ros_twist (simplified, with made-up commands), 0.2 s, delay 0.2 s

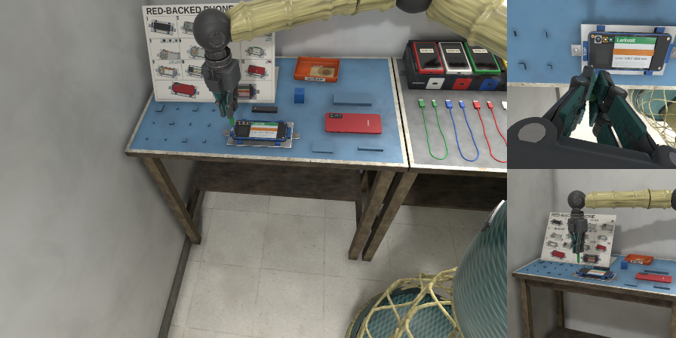R 829 31 960, 0 0 -100, -93 -35 0, 6. Base. Camera 271 425 1585, 46 -37 -81, -72 -69 -9

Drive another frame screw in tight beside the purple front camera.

twist: {linear: {x: 0.002, y: -0.001, z: 0.021}, angular: {x: 0.01, y: -0.01, z: 1.26}}
gripper: {position: 0.000}
cmd_vel: {linear: {x: 0.000, y: 0.000}, angular: {z: 0.00}}
